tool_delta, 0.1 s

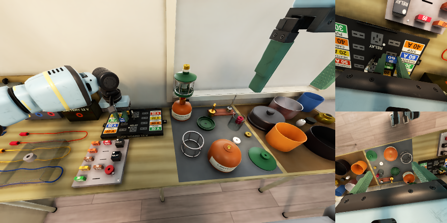R 210 93 173, 0 100 0, -100 0 -8, 110. L -220 396 371, 1 100 0, -100 1 -8, 28. Base. Camera 456, 0 68 73, 100 0 0

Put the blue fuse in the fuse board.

R500500500 L500501503500500500472 B500500500
